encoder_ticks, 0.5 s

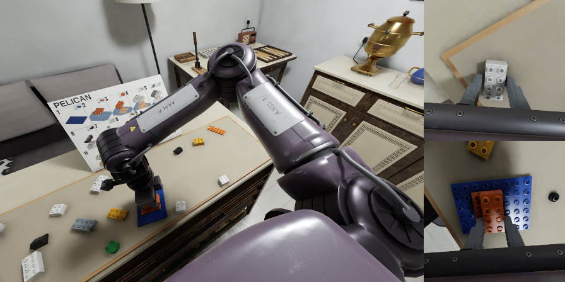R joints 105 11 -114 102 -66 10 -74, 418 -1 45, 0 -1 -100, 96 -26 0, 31. L joints 97 37 -130 40 -69 31 -115, 603 466 32, 0 0 -100, -54 -84 0, 40. Torso joints 710. Base. Camera 123 -42 580, 56 -38 -73, -56 -83 0
3242,2169,749,3207,1292,2159,1200,31,3148,2463,565,2502,1265,2398,735,40,710,0,0,2048

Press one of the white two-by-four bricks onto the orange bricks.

3257,2177,760,3217,1281,2171,1204,44,3171,2472,569,2525,1249,2390,737,0,710,0,0,2048
